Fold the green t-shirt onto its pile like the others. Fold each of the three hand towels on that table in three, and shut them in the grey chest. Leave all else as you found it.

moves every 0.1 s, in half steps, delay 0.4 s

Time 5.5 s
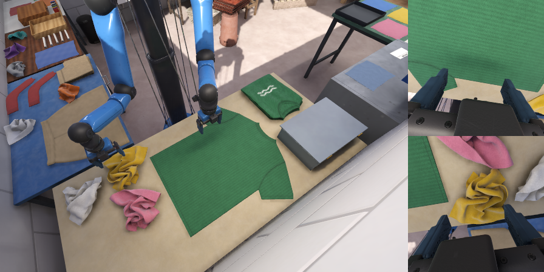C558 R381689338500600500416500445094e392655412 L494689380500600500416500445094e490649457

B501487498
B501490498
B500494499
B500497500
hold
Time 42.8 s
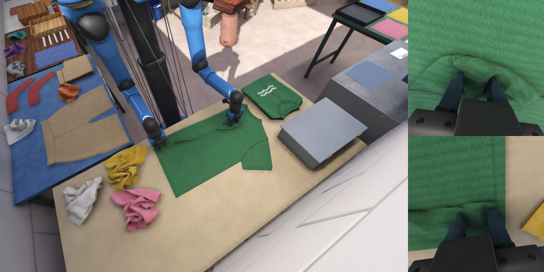C558 R420746387500600500414500448040e376679454 L533746429500600500414500449043e481681492

L491502513
R498502502
L500502502
hold
R500498500 L500500502
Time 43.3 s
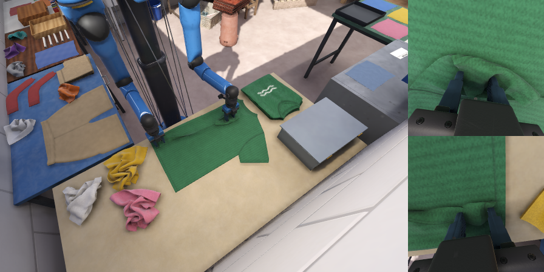C558 R417746392500600500416500446040e373678459 L528746437500600500416500446043e476681498

R500480500 L500482500
R500460500 L502460498
R502442496 L507442491498500498500
R507434489 L511432483496500496500
R514438475498500498500 L518434471496500496500
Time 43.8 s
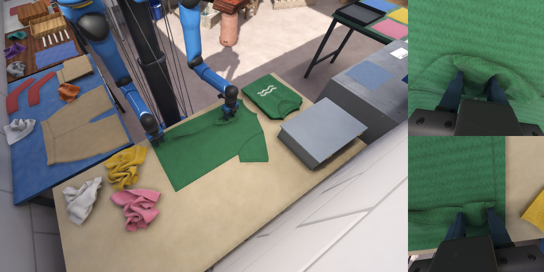C558 R417745392500600500416500446040e373678459 L528745438500600500416500446043e476681498

R523446460498500498503 L527440456494500496500
R532452443498500498500 L536444441494500496500
R539458429498500498500 L543450433494500496500
R544462420496500498500 L547454426494500496500
R546462418496500498500 L548456422494500496500
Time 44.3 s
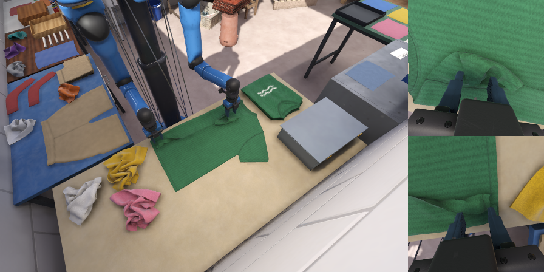C558 R419729389501600499416500446040e376679454 L531729433503600497416501446043e479681494

R544464418498500498500 L548460422494500496500
R544466418498500498500 L547464426494500494500
R542468425 L543468431494500496500
R539468429500500502500 L541472433494500496500
R537468431502500502500 L541474435494500496500
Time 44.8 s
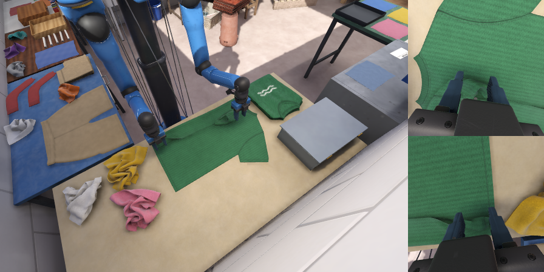C558 R429719371502600496416500446043e387681438 L542717415506599491416500446043e490679481

R537470429504500502500 L539476437
R539472429504500502500 L539478435496500498500
R537474429504500504500 L539480437496500496500
R530480444 L532486449
R521486460 L521492464498500498500
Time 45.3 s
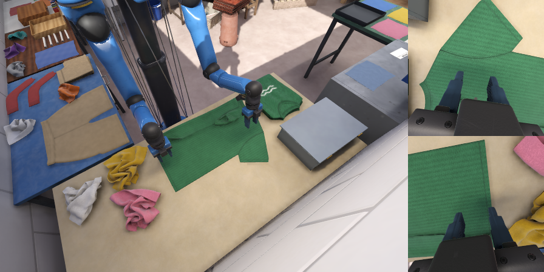C558 R442709348502600497416500446043e403676412 L555708394509599486416500446043e504671462

R511492481500500500500 L511494483
R502496496
hold
hold
R500500500
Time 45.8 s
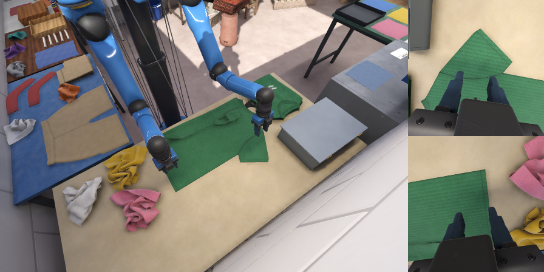C558 R450704332500600500416500446043e411668398 L564704380511598484416500446043e510664452

hold
R500504500 L500504500
R500514500e500516500 L500516500e500516500
R500530500e500532498 L500530500e500534500
R500544500e500542500 L500544500e500544500
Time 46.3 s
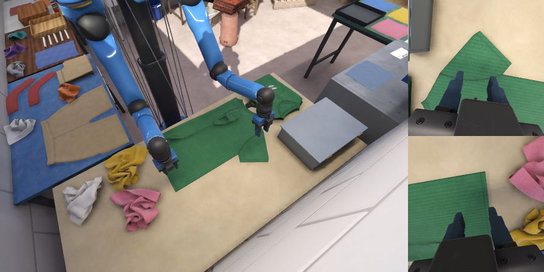C558 R450704332500600500416500446043e411668398 L564704380511598483416500446043e510664453

R500552500e498544502 L500552498e498544502
R500550500e498542502 L500550500e498544502
R500542502e500542500 L500542500e500542502
R500538502e500540500 L500538502e500542502
R498538502e500540500 L500536502e500542500
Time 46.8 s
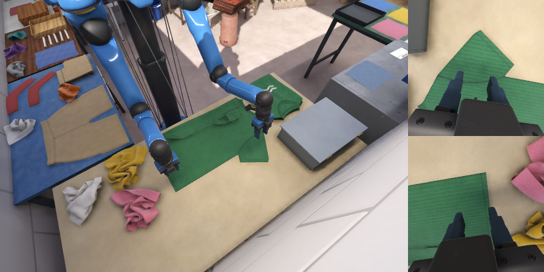C558 R450712332500600500416500446043e411677398 L564712380511598483416500446043e510672453

R498536500e500540498 L500534500e500542500
R500526500e502538496 L500526500e502538498
L500512500
R500500500
hold
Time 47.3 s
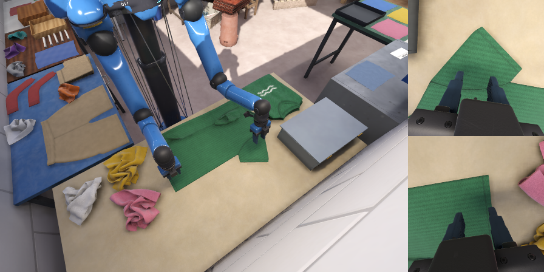C558 R450724332500600500416500446043e411688398 L564724380511598483416500446043e510684453

hold
hold
R502512494 L503510488498500498500
R503524490 L510522475496498498500
R503536484 L517532461494498496500
